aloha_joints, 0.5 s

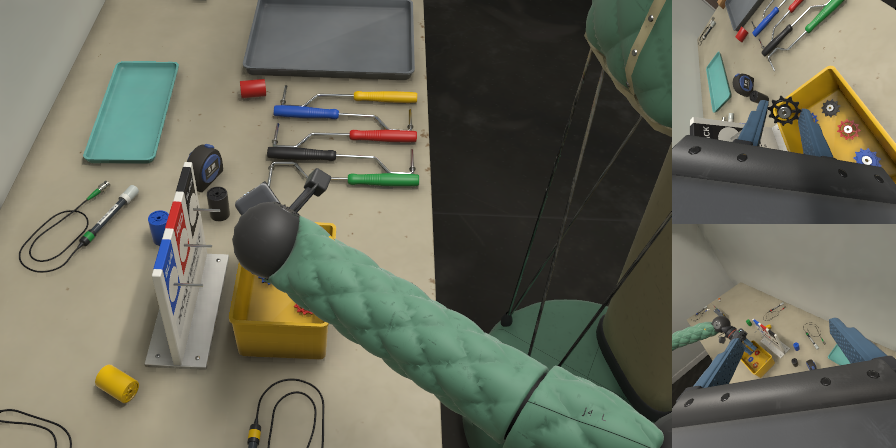R joints 40 71 -16 140 -109 57 30, 622 -269 1368, 74 53 -40, 57 -82 -3, 110. L joints 48 47 -62 106 -75 60 -117, 699 90 967, -12 -78 -62, -45 60 -66, 40. Torso joints 788. Camera 782 883 1762, -15 -69 -71, -98 21 0
[0.845, 0.825, -1.074, 1.842, -1.303, 1.053, -2.035, 0.36, 0.706, 1.241, -0.284, 2.446, -1.896, 0.988, 0.519, 1.00, 0.788]

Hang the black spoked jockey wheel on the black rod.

[0.729, 0.814, -0.985, 1.824, -1.098, 0.922, -1.948, 0.27, 0.706, 1.240, -0.285, 2.446, -1.897, 0.989, 0.519, 1.00, 0.788]
